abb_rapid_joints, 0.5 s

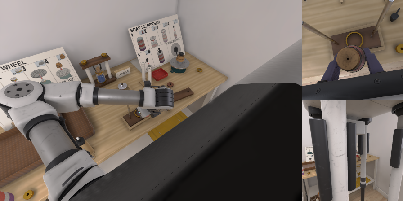R joints -17 96 100 138 120 96 -122, 564 -251 118, 53 0 -85, 0 -100 0, 49. Torso joints 665. Base. Head -36 50. Camera 232 -46 652, 52 -38 -77, -59 -81 0
MoveAbsJ [-17.1,96.3,99.7,137.6,120.4,95.6,-121.8], vmax, fine, tool0;
g_MoveTo 49.2;
Set_torso [665.0];
Set_base [0.0,0.0,0.0];
Set_head [-36.2,50.1];

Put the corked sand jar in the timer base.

MoveAbsJ [-16.6,95.0,102.5,137.3,123.1,94.9,-122.8], vmax, fine, tool0;
g_MoveTo 39.5;
Set_base [0.1,0.2,0.0];
